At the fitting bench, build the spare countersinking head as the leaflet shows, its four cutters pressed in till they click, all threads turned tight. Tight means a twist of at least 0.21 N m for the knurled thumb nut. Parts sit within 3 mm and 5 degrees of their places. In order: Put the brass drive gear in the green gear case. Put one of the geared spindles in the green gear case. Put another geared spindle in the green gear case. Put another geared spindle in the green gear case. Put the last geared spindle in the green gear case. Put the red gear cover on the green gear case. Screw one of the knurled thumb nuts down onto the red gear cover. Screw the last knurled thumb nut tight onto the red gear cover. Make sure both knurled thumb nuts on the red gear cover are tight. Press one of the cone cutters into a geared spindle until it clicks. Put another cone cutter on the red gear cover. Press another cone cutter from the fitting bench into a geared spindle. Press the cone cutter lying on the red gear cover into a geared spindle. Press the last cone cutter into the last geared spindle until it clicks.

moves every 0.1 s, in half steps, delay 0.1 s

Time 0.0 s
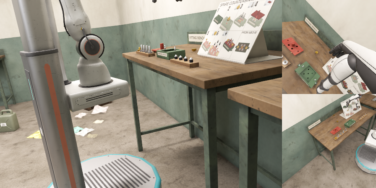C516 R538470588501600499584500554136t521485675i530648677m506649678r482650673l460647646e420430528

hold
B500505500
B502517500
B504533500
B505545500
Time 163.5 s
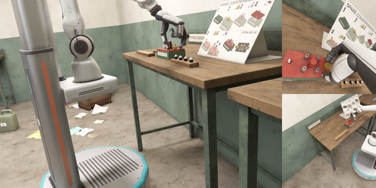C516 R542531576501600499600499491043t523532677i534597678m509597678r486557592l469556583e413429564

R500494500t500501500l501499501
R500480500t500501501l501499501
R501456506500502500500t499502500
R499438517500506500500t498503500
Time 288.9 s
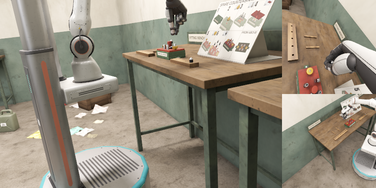C516 R550515614499600497544503590000t522566674i533577678m508572677r486558584l470557576e440431568

R546498545505508496500r500501496l500501497
R546500545505508496500r499501497
R544498544505508494500r499502498l500501498
R544498544505508494500l500501499
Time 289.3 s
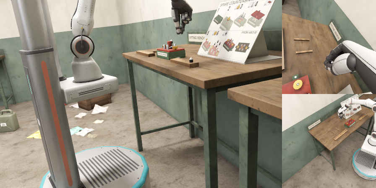C516 R560515624500600500549500587000t523566674i534577677m508572677r486559580l469559573e448433571

R544502544506508495500r500502499
R541512542505506496500
R533524533504506495500
R523536523504506495500
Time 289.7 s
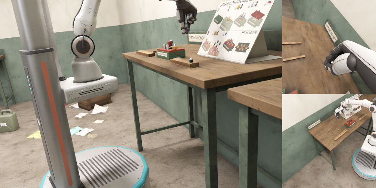C516 R569518633502600502553497585000t523566674i534577677m508572677r486561579l469559572e456437575

R513544513
R505548504
R500550500
R498548499
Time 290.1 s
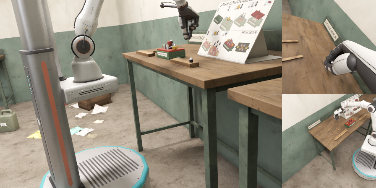C516 R571529635503600503554496584000t523566674i534577677m508572677r486561579l469559572e459438576

R498546499t501512495i498493497m500493496
R498548499t500505498i499496498m501496498
R498544499
R498538499i499496499
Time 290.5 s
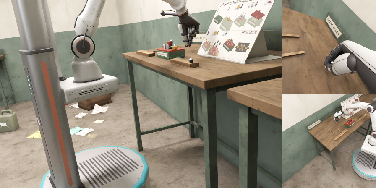C516 R571539636503600503554496584000t523565675i534578677m509572677r486561579l469559572e462440577

R497526498
R497512498
Rt499507498
Rt499506498
